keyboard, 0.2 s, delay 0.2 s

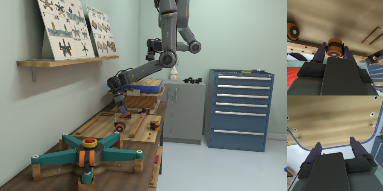R 65 162 1940, 0 100 0, 14 0 99, 94. L -103 399 1434, 35 94 -3, 8 0 100, 57. Base. Camera 474, 1 19 98, 100 -3 0

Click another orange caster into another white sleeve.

L> a6 r23 s51 k2 q11 j14 x10
